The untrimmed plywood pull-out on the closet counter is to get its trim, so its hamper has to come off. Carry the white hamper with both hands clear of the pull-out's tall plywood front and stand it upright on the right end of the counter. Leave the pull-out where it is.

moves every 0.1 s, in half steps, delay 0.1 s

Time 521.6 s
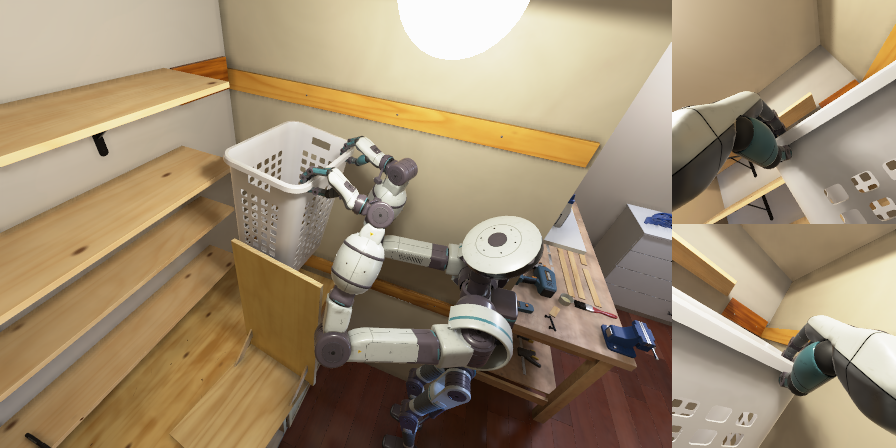C538 R518636535438557554462418543004t516548652i529570653m503573657e558736522 L489633471415540533536591481013t523450653i529418654m506414654e513730389

hold
R511508514502506506500e509518530 L504516504508498504500
R517524529e522528565 L509534518510498502500
R522548545502508504500e533544593 L513560534
R524566549e537560585 L517574539508500502500e502566504
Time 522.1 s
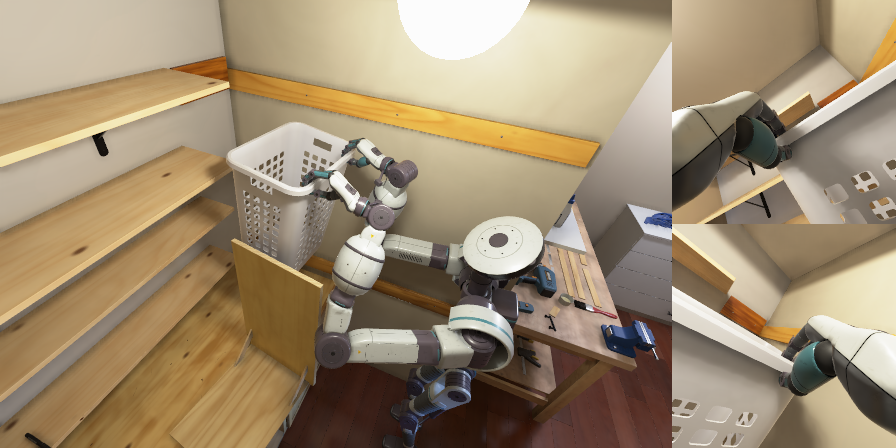C538 R521641539439557556462418542004t516547652i529570653m503573657e561740533 L491639475415540534536592482013t523450653i529418654m506414654e513734391

R522588543502506504500e534590559 L513598532e504586492
R515600529e533610535 L507610518e511596482
R501610514500504504500e535620519 L498618502506498502500t508475490i500516495e515604471
R492612508500504504500e540620511 L488618494506500500500e522606459
R486614503500506502500e542618504 L480618491e528608449
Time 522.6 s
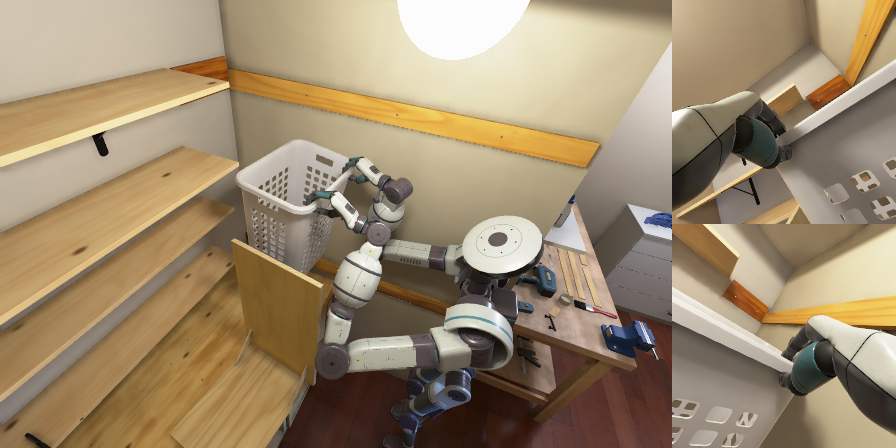C538 R522668546440557556461418542004t516547652i529570653m503573657e570766541 L492667482416541536537591482013t523450653i529418654m506414654e515756387

R484614501498508502500e542610496 L474618491504500500500e534606441
R480610495496510500500e542600490 L468616487502502498500e538598433
R480610489496514500500e543594486 L465616481502504496500e545592428
R481612483498516500500e545592484 L467616477502504498500e549590424
R483614483498516502500e549590484 L469618475502504498500e555586424
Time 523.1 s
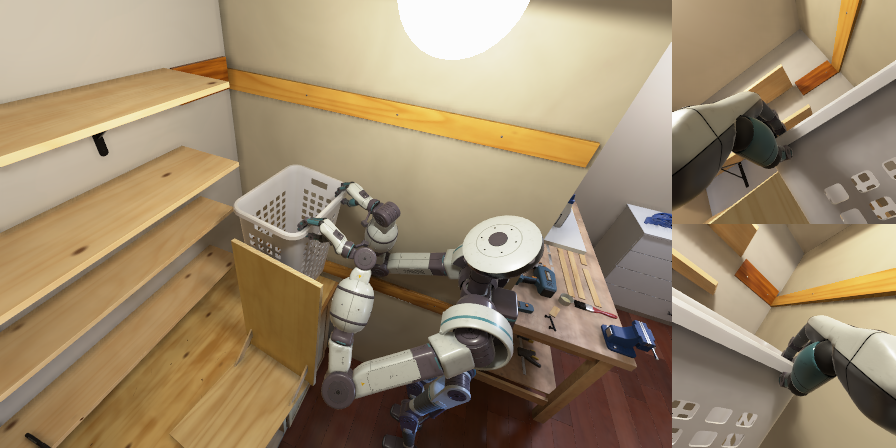C538 R516698544446561558460421546004t516547652i529570653m503573657e580790538 L484697481419546538540589479013t523450653i529418654m506415654e524777372

R483610485498520502500e549582482 L465614479504506500500t507476489i500517494e559582424
R480606487498522504500e545572478 L461612483504506500500e561574426
R476604487498526504500e541564475 L455610484502508500500e560564432
R474604487498526502500e537558475 L450606486504508502500e558558440
R478594491500522502500e537552479 L460598487504506502500t505476490m500510496e554554454
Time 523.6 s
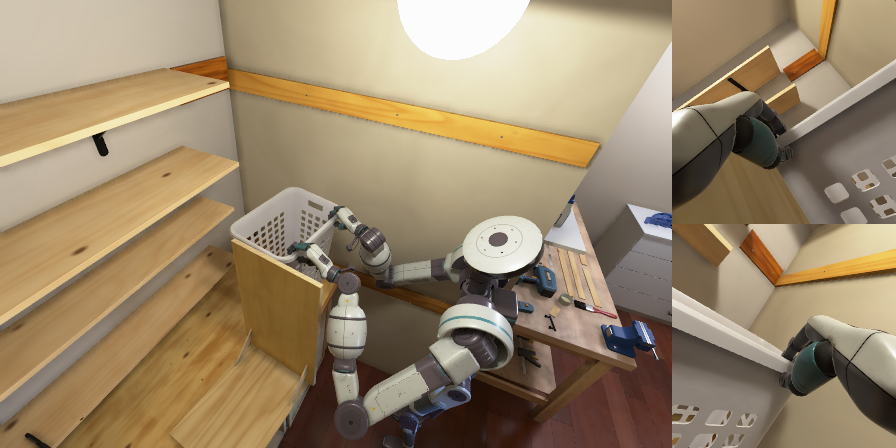C538 R511724540455563562464423553004t516547652i529569652m503574658e589805534 L475723479423548542541588474013t524450652i530419654m506415654e534790358

R488586498502518504500t520529488i500497499e540550487 L474592489e551554468
R498570504e538540495 L488574492e547550478
R504552506500510506500e534532497 L498556492506500502500
R506534506e524520499 L500538490
R504522502 L500526488
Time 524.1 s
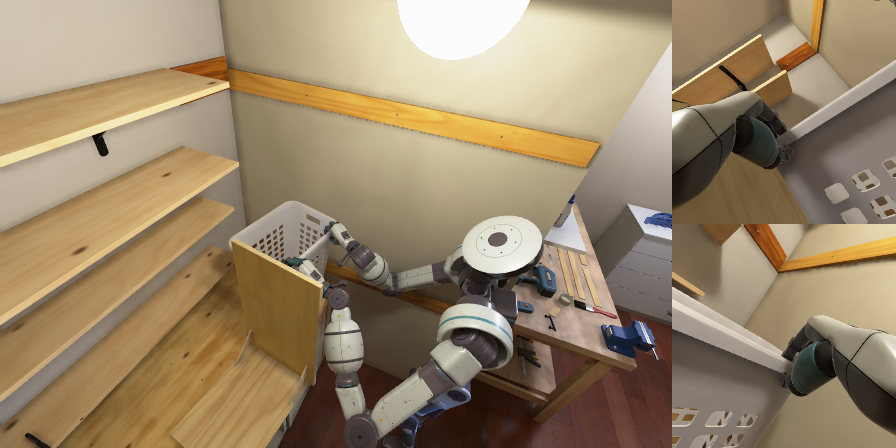C538 R508743539459564565467424555004t515547652i529568652m503574658e598816531 L470742479425549545541587473013t524450652i530419654m507415654e544799350

R504512504 L498516490
hold
R498506506502508504500
Lt504478491
R496506506t514521493i500497499m503484493 L488514492t503484494i499514496m500509497
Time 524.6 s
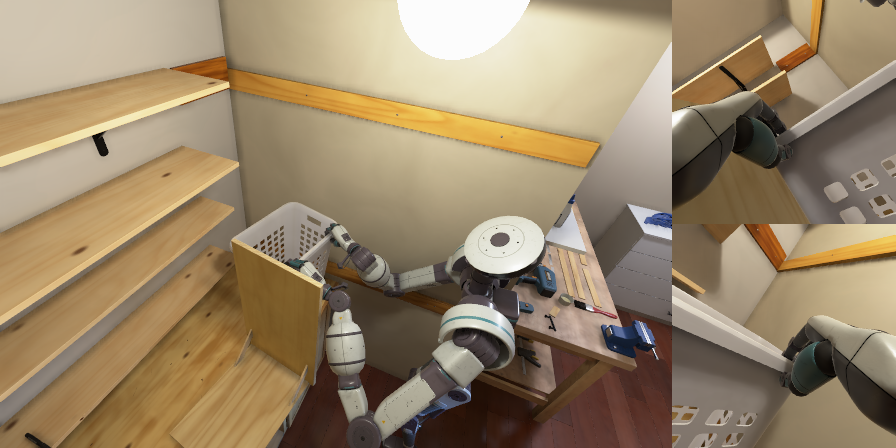C538 R509745538460564565467423555003t516548651i529569652m503575658e601818531 L471743479425548545540588473013t524448652i530417654m507413654e546800350

Rt506507499i500499500m502493497 Lt501495498i500505499m500504499
Rt500499500i500499500m499499500 Lt500501500i500501500m500501500
Rt500498500i500500499m499499499 Li500501500m500501500
Rt500497500i500500499m499499499 Lt499503500i499501499m499501499
Lt499503500m499501499
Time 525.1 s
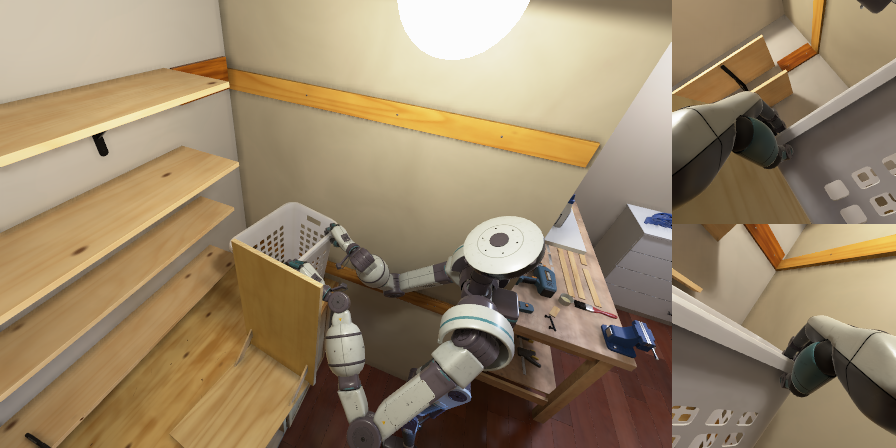C538 R508745539461563567469423555008t514547651i529571652m503579659e601818531 L470744478424547545540588475017t525449652i531413654m507409655e546802350

Rt501496501i500502501m500500499 Lt499505501i500500499m499500499
Rt503492501i500509501m500504498 Lt498512501i500495500m499496499
Rt506486502i500516502m501511498 Lt497523501i500489500m499491499
Rt508482501i500516501m501512497 Lt497527500i500486500m499487499
R500498498t504487501i501513501m503510496 Lt499520500i500488500m499485499
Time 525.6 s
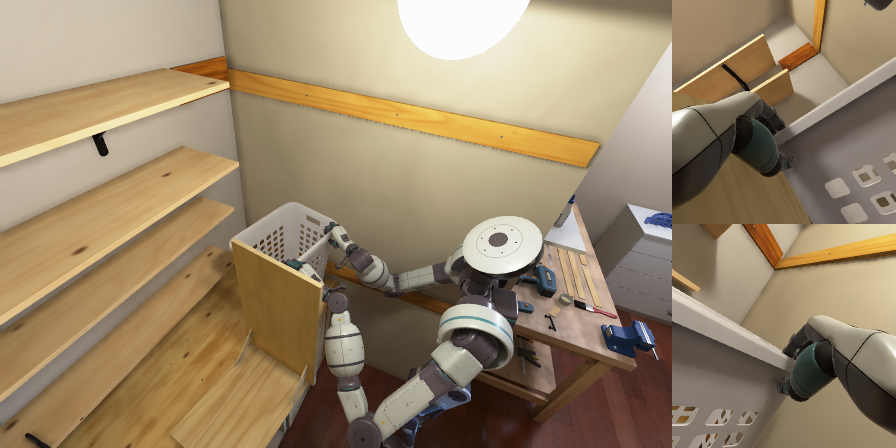C538 R508745539460563567470422556035t520532653i529587654m504589656e601818531 L469745478424547545540588476051t522471653i530402654m506398654e547802350

Rt501491500i501511500m502507497 Lt500513500i500490500m499485499
Rt499492500i501511500m502507498 Lt500510501i500491501m500490501
Rt500491500i500511500m500508500 Lt500510501i500490501m500494501
Rt500489500i500511500m500508501 Lt500510500i500490500m501494501
Rt500489500i500511500m500508501 Lm500497501
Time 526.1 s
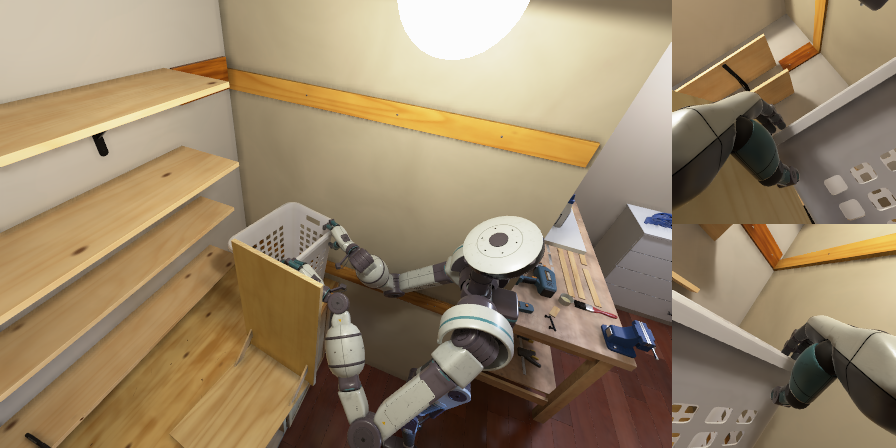C538 R508745539460563567471422556066t521517653i530605655m506602653e601818531 L469745477424547545540588476087t521491654i530385655m506382654e547803350

Rt500489500i500511500m500509501 Li500498500m500499500
Rt500492500i500506500 Lt500502500i499501500m500502500
Ri500502500 Li499503500m500503500
Ri500499500 Li500503500m500503500
Ri500498500 Li500503500m500503500
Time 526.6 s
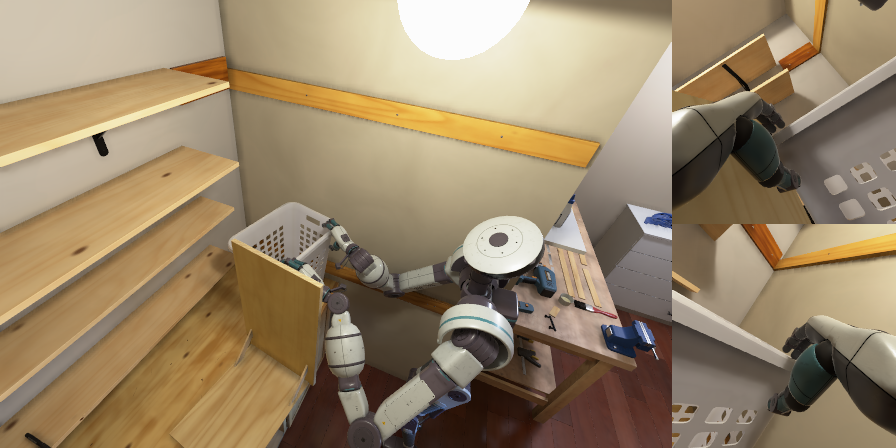C538 R508745539460563567471422556087t521505653i530614655m506610654e601818531 L470745477424547545540588476091t521495653i530385654m506382655e547803350

Ri500497500 Lm500503500
Ri500497500 Li500503500
Lm500503500
hold
R500496500 L500496500m500503500
R500490500 L500490502
R502480498 L500480502
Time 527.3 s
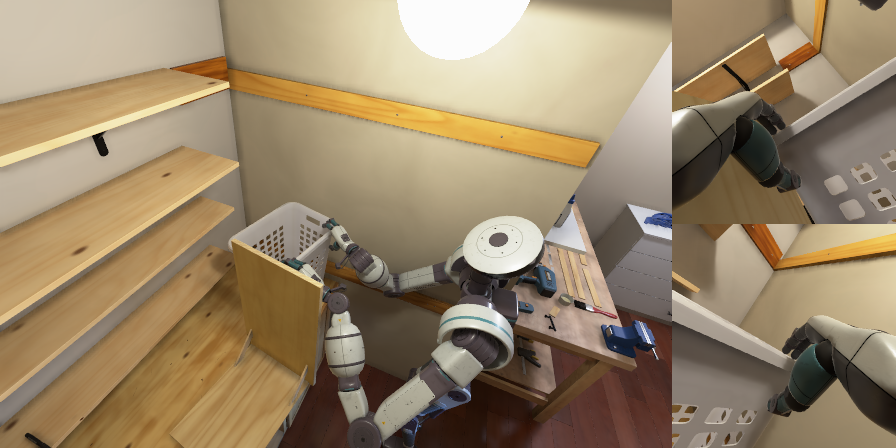C538 R508744539460563567471422556085t521505653i530611655m506610654e600818531 L469744478424547545540588476086t521495653i530389654m506389655e547802350

R506472496 L502472500
R510458492 L506458498
R514444489e464470499 L510444494
R518428487e454456498 L514428493
R518416487e446448496 L518416491
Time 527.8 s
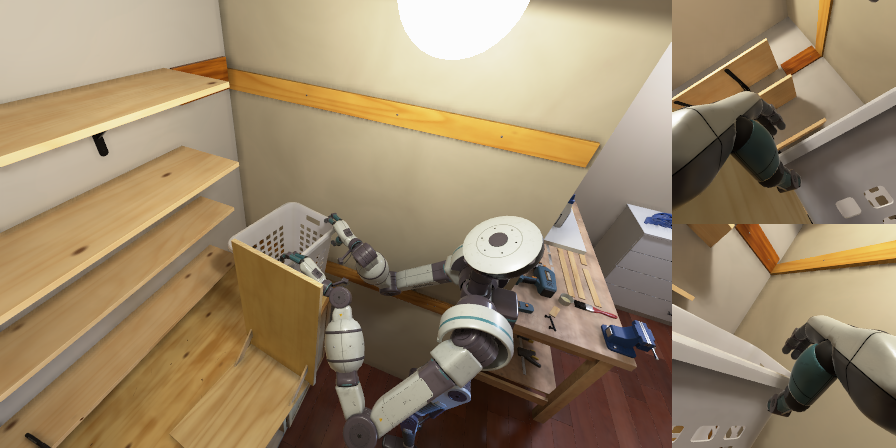C538 R511732537460563567471422555085t521505653i530611655m506610654e593811530 L471732477424547545540588476086t521495653i530389654m506389655e541796351

R518410487e442440492 L520406491
R518414487e446440490 L520412493
R516430489e458448492 L518428495
R512450492e470460495 L516450497
R506478496 L508478498
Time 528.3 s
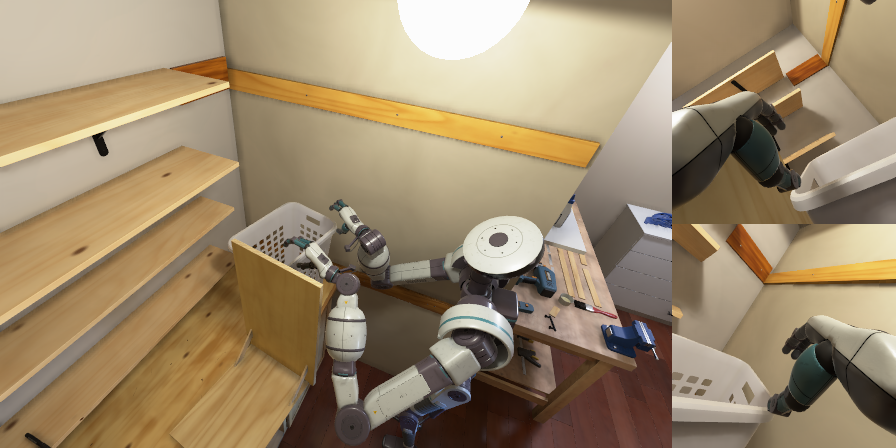C538 R516713534460563567470422556085t521505653i530611655m506611654e581798528 L477712475424547545540588475086t521495653i530389654m506389655e533784354

R502492500
hold
hold
hold
hold
hold
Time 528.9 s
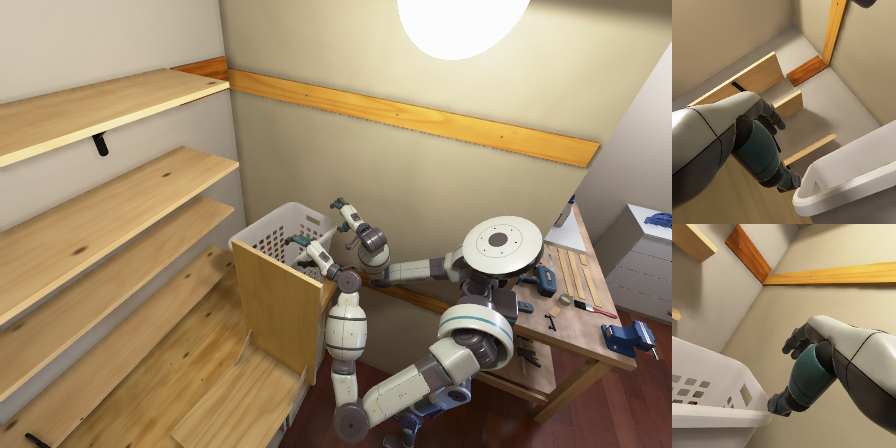C538 R516712534460563567471422556085t521505653i530611655m506611654e580797528 L477711475424547545540588475086t521495653i530389654m506389655e532784354

hold
hold
hold
hold
hold
